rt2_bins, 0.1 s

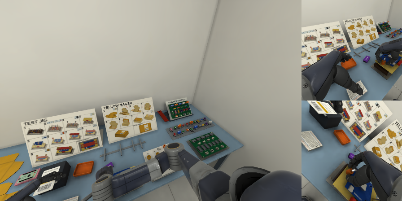R 400 113 74, 2 -2 -100, 97 26 1, 22, tips 15 27 124, 24 64 125, 6 65 125, -10 42 57, -22 41 52. L 412 304 147, 0 -56 -83, -94 29 -19, 96, tips 15 12 123, 21 -106 124, 4 -106 125, -13 -107 122, -28 -104 102. Base. Camera 117 -29 714, 80 -30 -53, -35 -94 0

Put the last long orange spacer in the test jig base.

0 128 128 128 128 128 128 184 128 128 128 128 128 128 128 128 128 128 128 129 128 128 129 128 128 128 128 128 128 0 128 128 128 128 128 128 128 128 128 128 128 128 128 128 128 128 128 128
